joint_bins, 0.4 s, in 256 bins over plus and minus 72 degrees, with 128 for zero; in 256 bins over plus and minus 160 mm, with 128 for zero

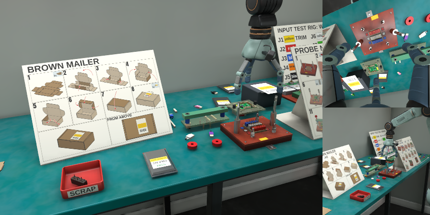R joints 1 5 106 0 59 -44, 415 -5 159, 0 0 -100, 74 68 0, 130, tips 0 -73 147, 63 37 147, -63 36 147. Torso joints 163. Base. Camera -232 486 424, 89 -24 -39, -28 -96 -5

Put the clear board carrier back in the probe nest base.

132 140 115 128 128 206 233 128 128 128 128 128 128 128 128 128 128 128 128 128
